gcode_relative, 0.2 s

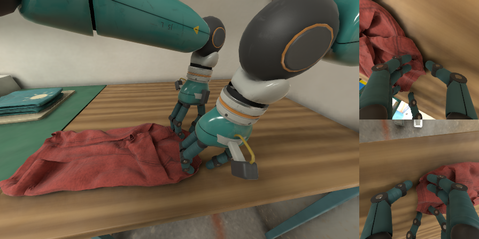R 354 -48 20, 8 22 -97, -10 97 21, 30, tips 0 -23 144, 12 24 146, -12 24 147. L 470 -21 20, -14 16 -98, 54 -82 -22, 28, tips 0 22 144, 12 -24 147, -12 -24 147. Base. Head 0 36. Camera 195 0 256, 81 0 -58, 0 -100 0

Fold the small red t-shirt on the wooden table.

T1 G91 G1 X0.0 Y0.0 Z0.0 A0.0 B0.0 C0.0 S33.2
T1 M100 (thumb) 0.0 0.7 0.5
T1 M100 (index) 0.0 -1.5 0.0
T1 M100 (middle) 0.0 -1.7 0.1
T2 G91 G1 X0.0 Y0.0 Z0.0 A0.0 B0.0 C0.0 S32.8
T2 M100 (thumb) 0.0 -1.5 0.5
T2 M100 (index) 0.0 1.6 0.1
T2 M100 (middle) 0.0 1.6 -0.3
